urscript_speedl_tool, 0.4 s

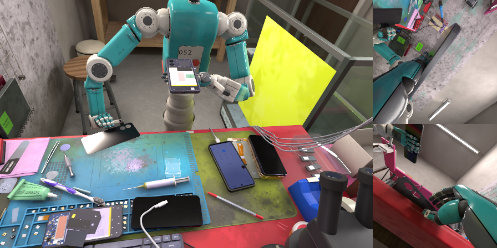R -186 518 507, 56 0 -83, 0 -100 0, 17, tips 10 18 82, 14 44 83, 3 44 83, -8 45 80, -18 46 72. L 26 272 514, -47 -88 -7, 87 -47 14, 19, tips 31 -70 49, 18 -96 63, 2 -101 67, -11 -95 65, -26 -81 56. Camera 1273, 7 68 73, 100 -10 0

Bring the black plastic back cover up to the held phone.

speedl(in_tool([-0.002, 0.001, 0.012, 0.00, 0.00, 0.00]), a=5) # right
rq_move(188) # right
set_thumb([0.000, 0.000, 0.000]) # right
set_index([0.000, 0.000, 0.000]) # right
set_middle([0.000, 0.000, 0.000]) # right
set_ring([0.000, 0.000, 0.000]) # right
set_little([0.000, 0.000, 0.000]) # right
speedl(in_tool([0.000, 0.000, 0.000, 0.00, 0.00, 0.00]), a=5) # left
rq_move(178) # left
set_thumb([0.000, 0.000, 0.000]) # left
set_index([0.000, 0.000, 0.000]) # left
set_middle([0.000, 0.000, 0.000]) # left
set_ring([0.000, 0.003, -0.001]) # left
set_little([0.000, 0.000, 0.000]) # left
